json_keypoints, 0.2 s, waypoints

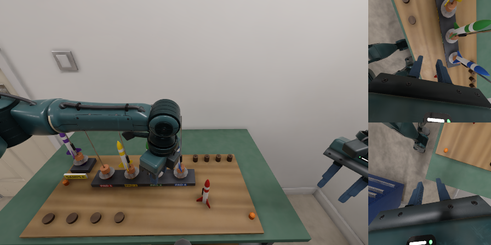R 319 -369 231, -12 21 -97, 87 50 -1, 33. L 385 71 206, 8 17 -98, 89 -46 -1, 34. Base. Head 0 35. Camera 118 -1 576, 82 -1 -57, -1 -100 0
{"right": {"points": [333.7, -394.1, 347.6, 295.9, -382.5, 231.3, 341.7, -356.2, 231.0]}, "left": {"points": [376.2, 50.4, 324.1, 409.5, 58.2, 206.0, 361.2, 83.0, 206.5]}, "base": [0.0, 0.0, 0.000], "head": [-0.008, 0.611]}

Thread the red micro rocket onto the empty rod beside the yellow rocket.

{"right": {"points": [333.6, -394.4, 347.6, 295.8, -382.7, 231.3, 341.6, -356.4, 231.1]}, "left": {"points": [375.3, -1.6, 318.5, 411.8, 0.0, 201.0, 370.7, 35.3, 201.3]}}
